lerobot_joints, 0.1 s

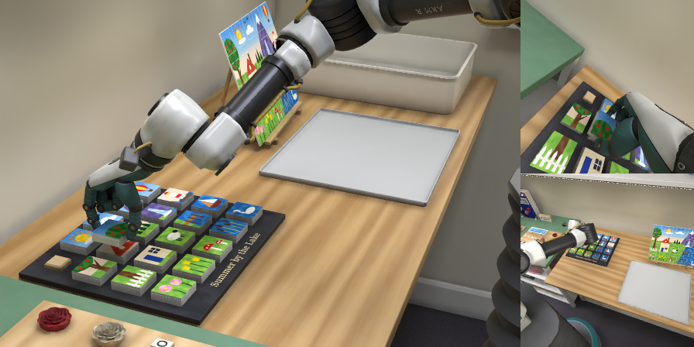R joints -32 75 86 31 -50 95, 307 -693 69, 1 0 -100, 33 -94 0, 29, tips 15 16 124, 15 77 125, 6 44 64, -10 42 57, -22 41 52. Torso joints 399. Base. Camera 1000 212 686, -68 -60 -42, -67 74 3
{"j1.pos": -31.6, "j2.pos": 74.6, "j3.pos": 86.0, "j4.pos": 30.8, "j5.pos": -50.0, "j6.pos": 94.9, "grip.pos": 30, "thumb_x.pos": 15.1, "thumb_y.pos": 16.3, "thumb_z.pos": 124.3, "index_x.pos": 14.5, "index_y.pos": 76.8, "index_z.pos": 125.4, "middle_x.pos": 6.2, "middle_y.pos": 44.3, "middle_z.pos": 63.7, "ring_x.pos": -10.4, "ring_y.pos": 42.3, "ring_z.pos": 57.2, "little_x.pos": -21.8, "little_y.pos": 41.1, "little_z.pos": 52.1, "t1.pos": 399.5, "forward.pos": 0.0, "left.pos": 0.0, "turn_left.pos": 0.0}

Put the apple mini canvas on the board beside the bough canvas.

{"j1.pos": -27.7, "j2.pos": 72.1, "j3.pos": 84.6, "j4.pos": 30.6, "j5.pos": -51.6, "j6.pos": 90.7, "grip.pos": 15, "thumb_x.pos": 15.0, "thumb_y.pos": 25.3, "thumb_z.pos": 123.2, "index_x.pos": 15.4, "index_y.pos": 67.9, "index_z.pos": 124.4, "middle_x.pos": 6.2, "middle_y.pos": 44.3, "middle_z.pos": 63.6, "ring_x.pos": -10.2, "ring_y.pos": 42.2, "ring_z.pos": 57.3, "little_x.pos": -21.1, "little_y.pos": 40.3, "little_z.pos": 52.8, "t1.pos": 399.5, "forward.pos": 0.1, "left.pos": 0.1, "turn_left.pos": 0.0}
